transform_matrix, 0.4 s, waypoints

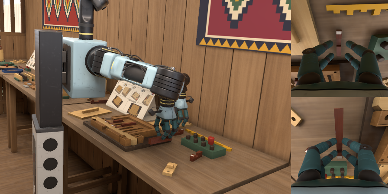R 350 -222 875, 1 0 -100, -17 99 0, 9, tips 18 -13 129, 19 12 130, -19 13 130, -19 -13 130. L 521 -44 864, 0 0 -100, 14 -99 0, 29, tips 19 23 131, 19 -23 131, -19 -22 131, -19 22 131. Base. Camera -260 -1290 1313, 42 88 -22, 91 -42 6
right matrix: -0.985 -0.171 0.008 0.350 -0.171 0.985 -0.001 -0.222 -0.007 -0.003 -1.000 0.875; gripper: 0.009; thumb: 0.018 -0.013 0.129; index: 0.019 0.012 0.130; middle: -0.019 0.013 0.130; ring: -0.019 -0.013 0.130
left matrix: 0.989 0.145 0.000 0.521 0.145 -0.989 0.000 -0.044 0.000 0.000 -1.000 0.864; gripper: 0.029; thumb: 0.019 0.023 0.131; index: 0.019 -0.023 0.131; middle: -0.019 -0.022 0.131; ring: -0.019 0.022 0.131
base: 0.000 0.000 0.000

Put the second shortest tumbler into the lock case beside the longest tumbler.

right matrix: -0.569 -0.822 0.007 0.326 -0.822 0.569 -0.001 -0.178 -0.003 -0.006 -1.000 0.895; gripper: 0.000; thumb: 0.018 0.013 0.113; index: 0.019 -0.026 0.100; middle: -0.019 -0.026 0.100; ring: -0.019 0.026 0.100
left matrix: 0.990 0.140 -0.003 0.521 0.140 -0.990 0.000 -0.044 -0.003 -0.001 -1.000 0.864; index: 0.019 -0.022 0.131
base: 0.000 0.000 -0.001
